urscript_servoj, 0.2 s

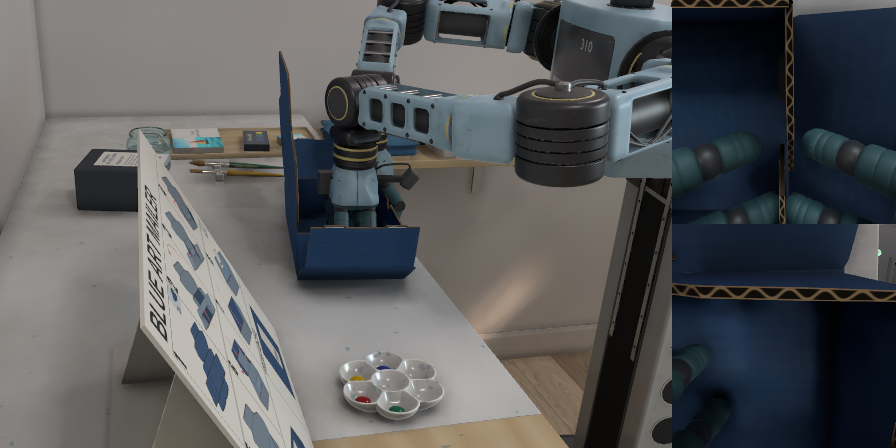R joints 95 21 -108 99 -88 73 77, 428 -28 15, 1 1 -100, -100 -1 -1, 77, tips 18 -50 130, 19 43 131, -19 41 131, -19 -42 130. L joints 85 39 -92 99 -94 85 151, 474 139 41, 0 0 -100, -1 100 0, 20, tips 19 17 118, 19 -19 114, -19 -7 112, -19 6 112. Torso joints 639. Base. Camera 623 1107 486, -12 -92 -38, -99 11 5
servoj([1.6515, 0.3669, -1.8779, 1.7330, -1.5424, 1.2748, 1.3448]) # right
rq_move(79) # right
set_thumb([0.018, -0.050, 0.130]) # right
set_index([0.019, 0.043, 0.131]) # right
set_middle([-0.019, 0.041, 0.131]) # right
set_ring([-0.019, -0.042, 0.130]) # right
servoj([1.4866, 0.6848, -1.6087, 1.7323, -1.6491, 1.4921, 2.6323]) # left
rq_move(210) # left
set_thumb([0.019, 0.017, 0.118]) # left
set_index([0.019, -0.019, 0.114]) # left
set_middle([-0.019, -0.007, 0.112]) # left
set_ring([-0.019, 0.006, 0.112]) # left
set_torso([0.639])
set_base([0.000, 0.000, 0.0000])

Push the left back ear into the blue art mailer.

servoj([1.6210, 0.3521, -1.8798, 1.6792, -1.5021, 1.2850, 1.2994]) # right
rq_move(113) # right
set_thumb([0.018, -0.045, 0.131]) # right
set_middle([-0.019, 0.040, 0.131]) # right
set_ring([-0.019, -0.040, 0.131]) # right
servoj([1.4852, 0.6813, -1.6095, 1.7263, -1.6467, 1.4928, 2.6285]) # left
rq_move(246) # left
set_thumb([0.019, 0.006, 0.123]) # left
set_index([0.019, -0.012, 0.117]) # left
set_middle([-0.019, 0.003, 0.106]) # left
set_ring([-0.019, -0.004, 0.104]) # left
set_torso([0.638])
set_base([0.000, 0.000, 0.0004])
